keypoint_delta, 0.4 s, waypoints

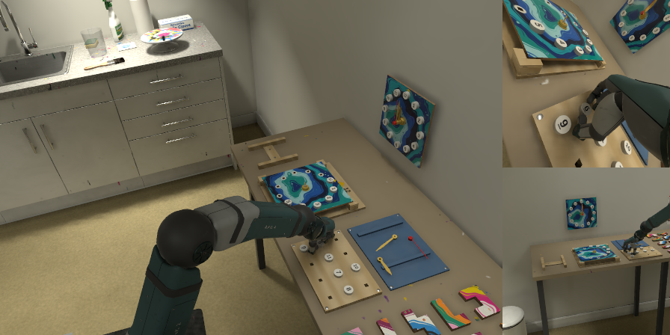R 130 876 737, 0 100 0, 70 0 71, 17, tips 17 25 107, 17 69 108, 6 44 74. Base. Camera 872, -5 61 79, 100 9 0

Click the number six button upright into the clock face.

R500500500505500504496500495t500500499i501491500m500500501 B500500500
